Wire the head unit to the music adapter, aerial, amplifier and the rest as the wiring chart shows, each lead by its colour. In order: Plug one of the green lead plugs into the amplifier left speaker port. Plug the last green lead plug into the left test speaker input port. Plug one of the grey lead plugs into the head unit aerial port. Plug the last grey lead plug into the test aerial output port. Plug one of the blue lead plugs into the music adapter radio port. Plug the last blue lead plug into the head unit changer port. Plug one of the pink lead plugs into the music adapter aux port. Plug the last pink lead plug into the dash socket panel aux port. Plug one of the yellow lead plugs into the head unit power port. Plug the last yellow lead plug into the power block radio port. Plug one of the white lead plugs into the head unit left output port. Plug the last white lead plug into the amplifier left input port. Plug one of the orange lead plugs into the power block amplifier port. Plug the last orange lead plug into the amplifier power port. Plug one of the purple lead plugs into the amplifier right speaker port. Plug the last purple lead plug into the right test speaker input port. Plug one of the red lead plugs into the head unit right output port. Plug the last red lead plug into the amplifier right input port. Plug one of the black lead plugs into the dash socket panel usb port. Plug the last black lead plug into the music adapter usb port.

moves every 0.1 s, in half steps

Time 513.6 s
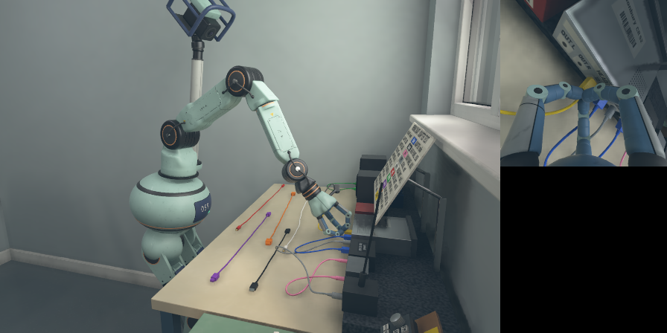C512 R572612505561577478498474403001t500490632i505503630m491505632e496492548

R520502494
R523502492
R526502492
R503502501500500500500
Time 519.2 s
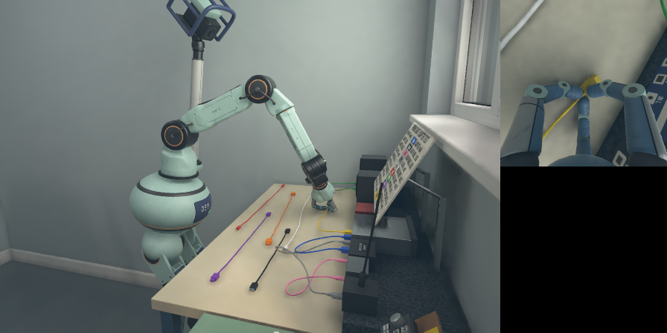C512 R577621589533581548594471484008t500489633i513507633m490506634e510498571

hold
Rm505497497
Ri493497497
hold
R500498500
R500482500500498500500
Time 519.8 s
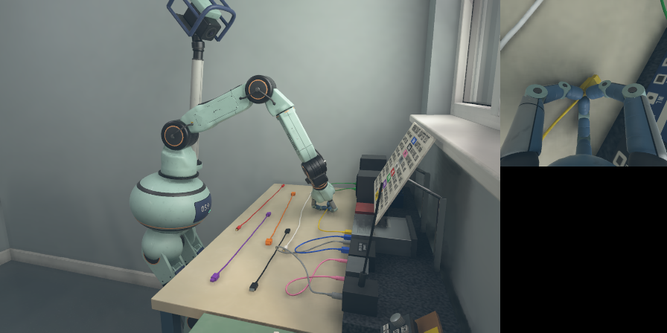C512 R577621589533581548594471484006t500490632i511506631m491505633e510498571

R499460498500500500500m505497496
R497440495502506499500t500503498
R494432484502520499500t500504498i497498499m505496496
R488430467503540501500m506495496
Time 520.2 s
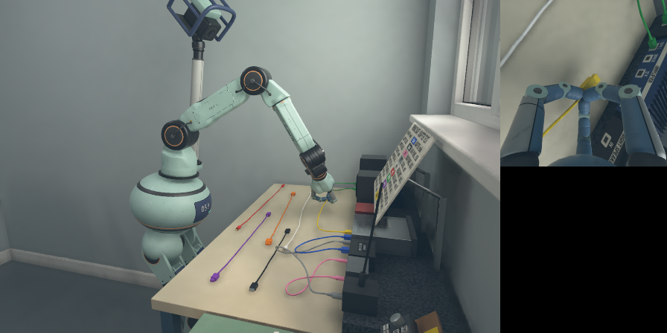C512 R577612588535581547594470481002t500490632i507504630m492506632e504489572

R483442449504554499500
R479466435504556499500t500506497i496498498m507495495
R477484426504558499500t500507496i495498497m508494493
R477494426503558498500t500507495i494497496m509493492
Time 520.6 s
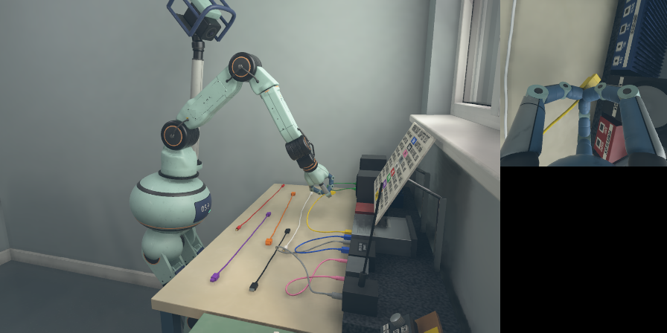C512 R574601575552580532578471445001t500491633i506503630m492506633e495478570

R479500432503554498500t500507495
R480502437503552498500
R481504438502550496500
R482506440501548497500
